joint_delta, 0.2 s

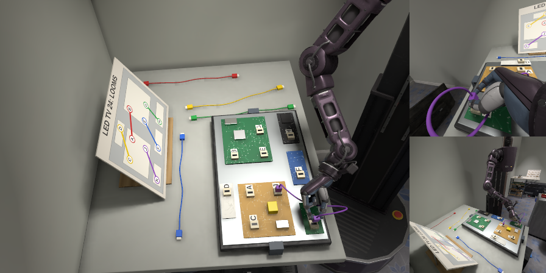R joints 21 27 -72 74 -42 -52 172, 498 -112 100, 64 46 -61, 59 -81 0, 7, tips 12 24 104, 13 49 105, 5 38 53, -9 36 47, -19 36 42. Torso joints 926. Base. Camera 1019 -71 1040, -50 -38 -78, -55 83 -6

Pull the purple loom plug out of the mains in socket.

R499492507490510500507493t503517495i504481492m500500500r500500500l501500500 B500500500
